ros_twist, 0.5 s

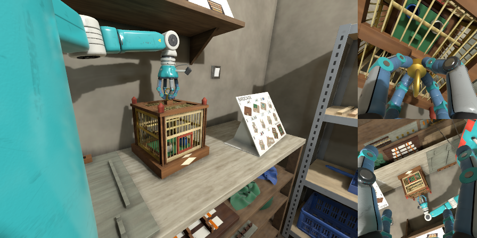R 368 -202 435, -15 62 -77, -39 68 62, 126, tips 0 -73 123, 72 0 123, 0 72 123, -72 0 123. L 446 610 277, -1 2 -100, -18 -98 -2, 21, tips 0 17 122, 18 0 123, 0 -17 123, -16 0 122. Base. Head 55 16. Camera 130 77 353, 55 79 -28, 82 -57 0

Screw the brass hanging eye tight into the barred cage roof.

right_twist: {linear: {x: 0.000, y: 0.000, z: 0.000}, angular: {x: 0.00, y: 0.00, z: 0.00}}
right_gripper: {position: 0.126}
right_thumb: {thumb_x: 0.000, thumb_y: 0.000, thumb_z: 0.000}
right_index: {index_x: 0.000, index_y: 0.000, index_z: 0.000}
right_middle: {middle_x: 0.000, middle_y: 0.000, middle_z: 0.000}
right_ring: {ring_x: 0.000, ring_y: 0.000, ring_z: 0.000}
left_twist: {linear: {x: 0.000, y: 0.000, z: -0.001}, angular: {x: -0.01, y: 0.03, z: -1.83}}
left_gripper: {position: 0.006}
left_thumb: {thumb_x: 0.000, thumb_y: -0.002, thumb_z: -0.001}
left_index: {index_x: 0.000, index_y: 0.000, index_z: 0.000}
left_middle: {middle_x: 0.002, middle_y: 0.001, middle_z: 0.000}
left_ring: {ring_x: 0.000, ring_y: 0.000, ring_z: 0.000}
cmd_vel: {linear: {x: 0.000, y: 0.000}, angular: {z: 0.000}}
head: {pan: 0.00, tilt: 0.00}
